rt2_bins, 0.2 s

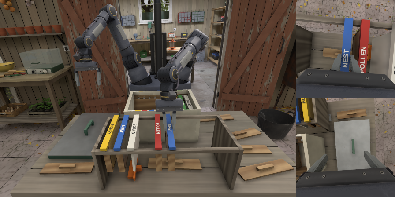R 406 -410 343, 26 0 -97, 0 -100 0, 110. L 684 25 230, 34 1 -94, 1 -100 0, 24. Base. Camera 1251 -23 639, -90 -6 -43, -4 100 -5

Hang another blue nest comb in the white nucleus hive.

0 128 128 128 128 128 128 0 128 128 145 128 128 128 254 128 128 128
